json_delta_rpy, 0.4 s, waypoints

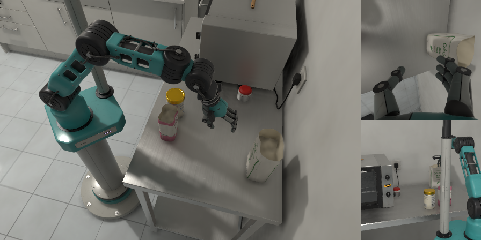R 505 439 1119, 29 29 -91, 65 64 41, 60, tips 0 -39 122, 19 36 123, 0 36 123, -19 36 123. Camera 837 69 1795, -51 31 -81, 51 86 1

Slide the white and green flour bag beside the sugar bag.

{"arm": {"position": {"x": 75.8, "y": 46.0, "z": 11.9}, "rotation": {"roll": 6.5, "pitch": -6.3, "yaw": -0.3}, "thumb": {"thumb_x": 0.0, "thumb_y": -0.5, "thumb_z": 0.0}, "index": {"index_x": 0.0, "index_y": 0.3, "index_z": 0.0}, "middle": {"middle_x": 0.0, "middle_y": 0.3, "middle_z": 0.0}, "ring": {"ring_x": 0.0, "ring_y": 0.3, "ring_z": 0.0}}}
